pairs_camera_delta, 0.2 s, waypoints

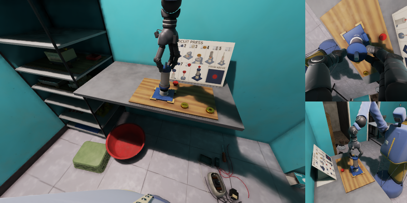R 72 -190 591, 0 75 66, 76 -43 49, 49, tips 0 -36 176, 15 36 178, -15 36 178. Base. Camera 471, 0 -74 -68

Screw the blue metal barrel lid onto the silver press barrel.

position x=+0 y=+4 z=+3 rotation rx=+0.1 ry=+0.0 rz=+0.0 grip=-16 thumb thumb_x=+0 thumb_y=+23 thumb_z=-7 index index_x=+0 index_y=-20 index_z=-5 middle middle_x=+0 middle_y=-19 middle_z=-5 | base forward=+0 left=+0 turn_left=+0.0
